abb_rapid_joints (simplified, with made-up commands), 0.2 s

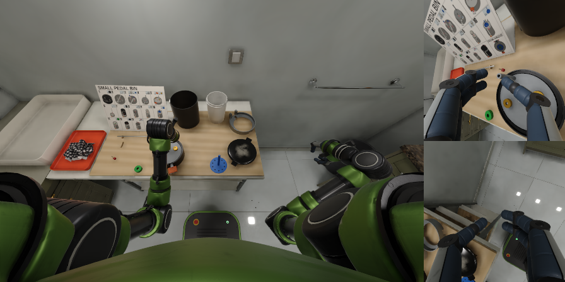R joints 55 4 130 50 -100 118, 404 -498 1037, 32 -15 -94, -87 -45 -22, 24, tips 0 -21 145, 12 20 146, -12 20 146. L joints -5 3 129 2 -110 70, 535 255 1033, 56 53 -64, -8 -74 -67, 24, tips 0 21 145, 12 -20 147, -12 -20 147. Torso joints 652. Base. Head 0 58. Camera 102 -1 1643, 53 0 -85, 0 -100 0
T_ROB_R: MoveAbsJ [55.4,3.6,130.1,50.2,-100.0,117.9], v10, fine, tool0;
T_ROB_R: g_MoveTo 24.0;
T_ROB_R: Set_thumb [0.0,-21.0,145.2];
T_ROB_R: Set_index [11.5,20.0,146.3];
T_ROB_R: Set_middle [-11.5,20.1,146.2];
T_ROB_L: MoveAbsJ [-5.1,3.1,129.4,2.4,-110.1,70.4], v10, fine, tool0;
T_ROB_L: g_MoveTo 23.7;
T_ROB_L: Set_thumb [0.0,20.9,145.5];
T_ROB_L: Set_index [11.5,-19.7,146.7];
T_ROB_L: Set_middle [-11.5,-20.0,146.7];
Set_torso [651.9];
Set_base [0.0,0.0,0.0];
Set_head [0.0,58.0];

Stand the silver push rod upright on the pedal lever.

T_ROB_R: g_MoveTo 24.6;
T_ROB_R: Set_thumb [0.0,-21.2,145.0];
T_ROB_R: Set_index [11.5,20.4,146.2];
T_ROB_R: Set_middle [-11.5,19.9,146.2];
T_ROB_L: MoveAbsJ [1.6,10.9,124.1,5.9,-110.0,87.6], v200, fine, tool0;
T_ROB_L: g_MoveTo 23.9;
T_ROB_L: Set_thumb [0.0,21.0,145.0];
T_ROB_L: Set_index [11.5,-19.9,146.4];
T_ROB_L: Set_middle [-11.5,-20.1,146.4];
